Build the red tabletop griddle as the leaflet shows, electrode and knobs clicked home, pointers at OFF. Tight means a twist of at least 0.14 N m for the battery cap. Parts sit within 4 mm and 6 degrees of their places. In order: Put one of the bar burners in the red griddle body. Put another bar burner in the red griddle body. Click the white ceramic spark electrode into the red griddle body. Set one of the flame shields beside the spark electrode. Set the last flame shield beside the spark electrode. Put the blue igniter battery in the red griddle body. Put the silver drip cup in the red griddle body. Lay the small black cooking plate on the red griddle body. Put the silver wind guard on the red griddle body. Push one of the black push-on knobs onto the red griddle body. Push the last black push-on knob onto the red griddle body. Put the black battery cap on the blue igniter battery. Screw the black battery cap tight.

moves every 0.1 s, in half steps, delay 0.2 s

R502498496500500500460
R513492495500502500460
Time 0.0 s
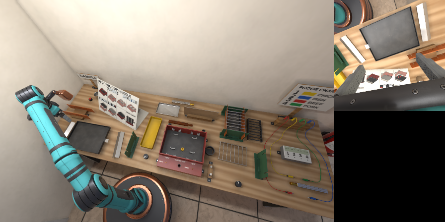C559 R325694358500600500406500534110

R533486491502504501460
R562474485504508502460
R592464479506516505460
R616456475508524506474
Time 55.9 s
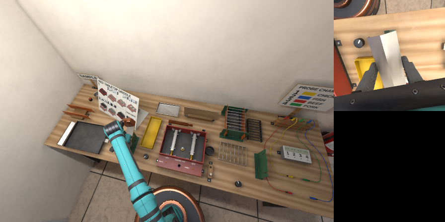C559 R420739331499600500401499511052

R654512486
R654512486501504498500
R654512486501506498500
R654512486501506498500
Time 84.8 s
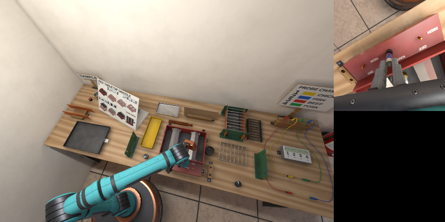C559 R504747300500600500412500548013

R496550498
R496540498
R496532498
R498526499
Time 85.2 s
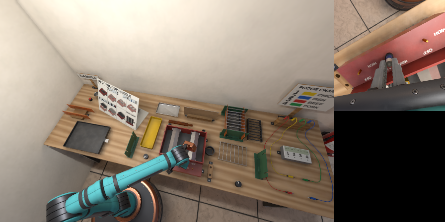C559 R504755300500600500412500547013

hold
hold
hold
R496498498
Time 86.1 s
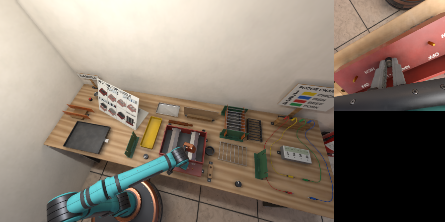C559 R504761300500600500412500547013

R498496499500500500523
hold
hold
R496486498
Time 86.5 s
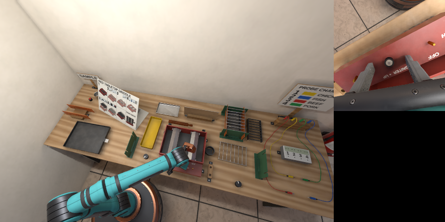C559 R504761300500600500412500547067

R496466498
R492434503500496500500
R487404509500492500500
R472384522501484498500
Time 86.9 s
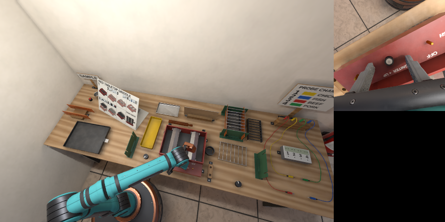C559 R504758300500600500412500547067

R451378539501476498500
R430388556501466498500
R414406570500456500500
R402430582500450500500
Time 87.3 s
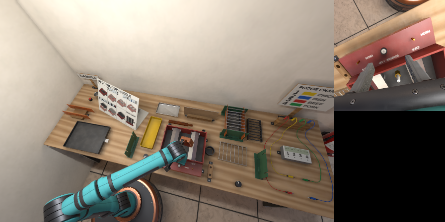C559 R501744303500600500409500541067

R394452590500448500500
R388468593500448500500
R387478595501448498500
R384486596500448500500
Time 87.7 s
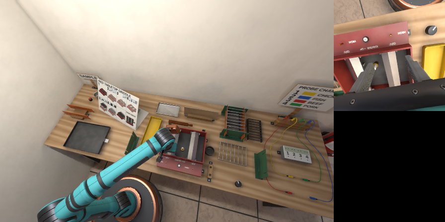C559 R485731317501600500401501515067

R386490597500448500500
R384492596502448501500
R386492597502448501500
R384492596503448499500
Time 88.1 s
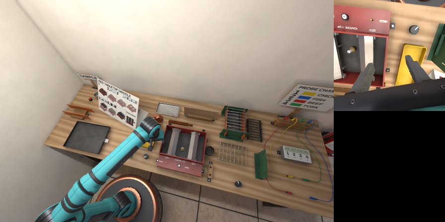C559 R468729332502600500401502487067

R385492599503446499500
R385492599503446499500
R385492599502446501500
R385492599502448501500
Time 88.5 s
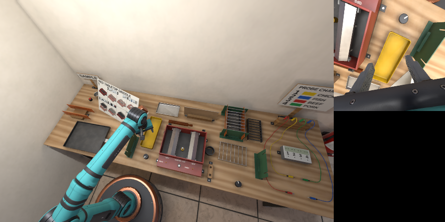C559 R450727346503600501409503460067

R384492598502448501500
R384490596502448501500
R384490598502448501500
R384492596502448501500
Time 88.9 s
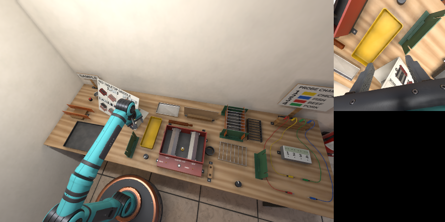C559 R435726360503600502421504438067

R385492599502446501500
R385492599502446501500
R385492599502446501500
R385492599502448501500
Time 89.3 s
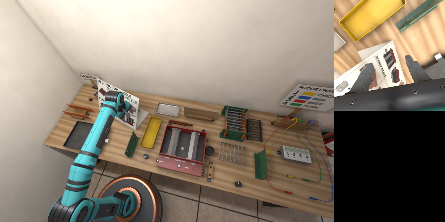C559 R418725375503600503441504419067

R386492597502448501500
R386492597502448501500
R386492597502448501500
R385492599502448501500
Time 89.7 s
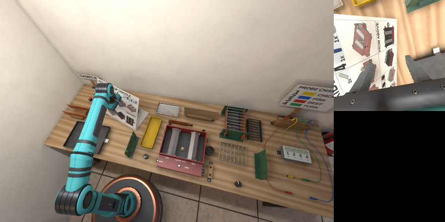C559 R398723392502600505470505405067

R385492599504446502500
R385492599504446502500
R386492597504446502500
R386490597502448501500
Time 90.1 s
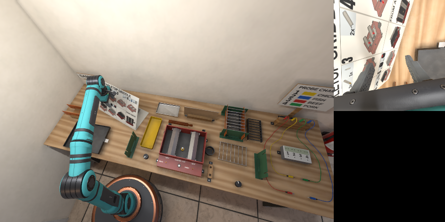C559 R380722407501600506498506400067

R387490595502448501500
R387490595502448501500
R387490595502448501500
R387490595502448501500
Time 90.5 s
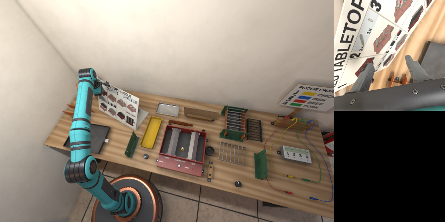C559 R365721421499600507522507403067

R387490595502448501500
R387494595501448503500
R387496595501450503500
R386504597501456503500
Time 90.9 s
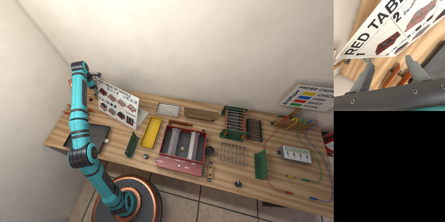C559 R345720437497600507551507415067

R387516595502466501500
R399534583502476501500
R421556565
R450582541
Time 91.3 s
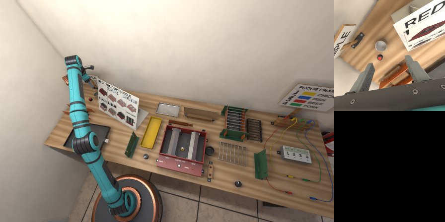C559 R327721453494600506570508429067

R475608521
R492622507
R497624501
R501606498
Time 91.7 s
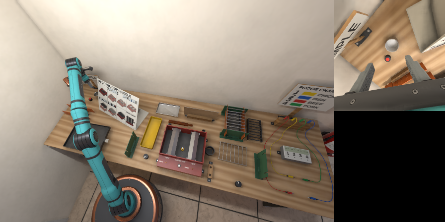C559 R319734460494600506572508431067

R502580496
R502550496
R502524496
hold
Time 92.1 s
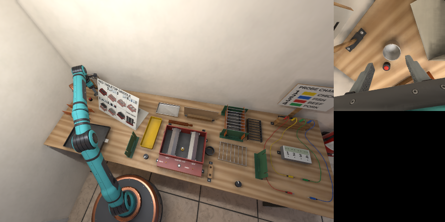C559 R319749460494600506572508431067

hold
hold
hold
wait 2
R504496497
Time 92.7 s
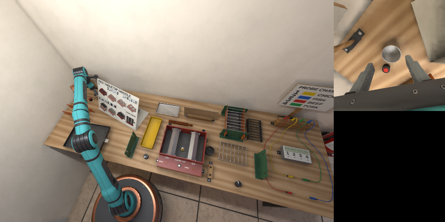C559 R319753460494600506572508431067

R504496495
hold
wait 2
R501512498
R501530498
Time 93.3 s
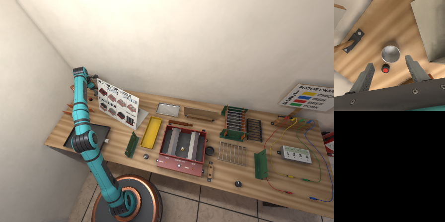C559 R319753460494600506572509431067

R501554498
R501566498
R501566498
R501556498
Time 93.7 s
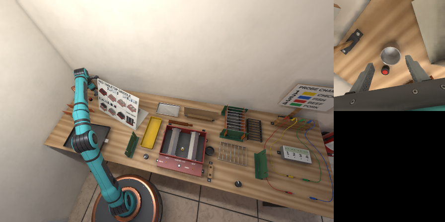C559 R319755460494600506572509431067

R501542498
R502532496
hold
R502508496
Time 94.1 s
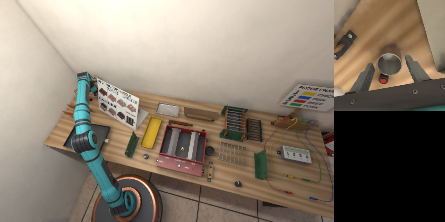C559 R319767460494600506572508431067

hold
hold
hold
R501496498500498500460
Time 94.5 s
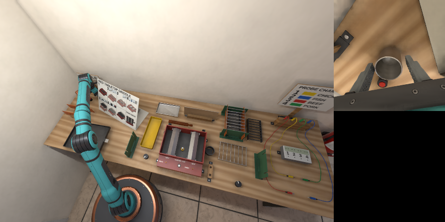C559 R319769460494600506572508431067

R501496498500498500460
R501496498500500500460
R501498498502500501490
R501498498502500501490
R502498496502500501490
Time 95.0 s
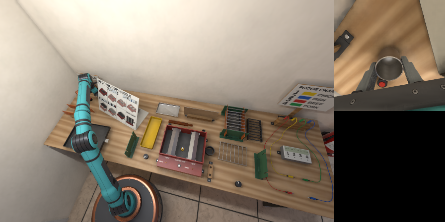C559 R319769460494600506573508432050

R501494498
R501478498
R501456498
R502420496
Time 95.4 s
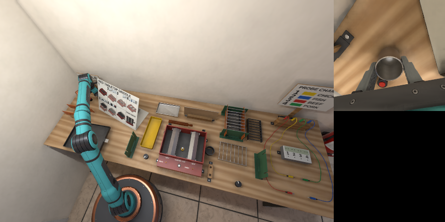C559 R319769460494600507573509432050

R503390495
R505366494
R507352490
R511344485
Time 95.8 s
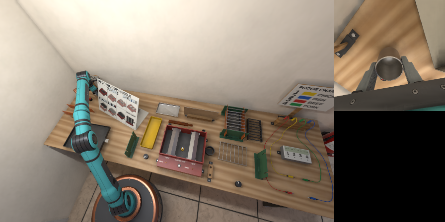C559 R319760460494600507573509432050

R515342478
R522342471
R529344463
R539350450
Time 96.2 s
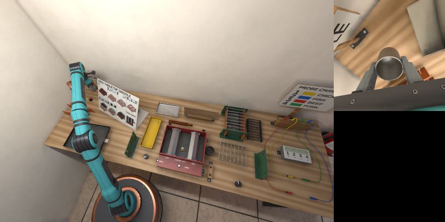C559 R320741459494600507573509432050

R548358439
R561378421
R573398406498502499500
R584428391498504499500
